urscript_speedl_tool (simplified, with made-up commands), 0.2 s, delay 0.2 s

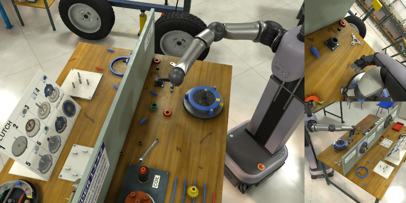R 104 1098 977, -10 99 -4, 29 7 95, 44, tips 13 12 104, 20 68 105, 5 68 105, -8 34 56. Base. Camera 1244, 0 78 63, 100 0 0

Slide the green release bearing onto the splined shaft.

speedl(in_tool([0.076, -0.019, 0.044, 0.06, 0.14, -0.70]), a=5)
rq_move(110)
set_thumb([0.000, 0.000, 0.000])
set_index([0.000, 0.000, 0.000])
set_middle([0.000, 0.000, 0.000])
set_ring([0.000, 0.000, 0.000])
set_base([0.000, 0.000, 0.00])
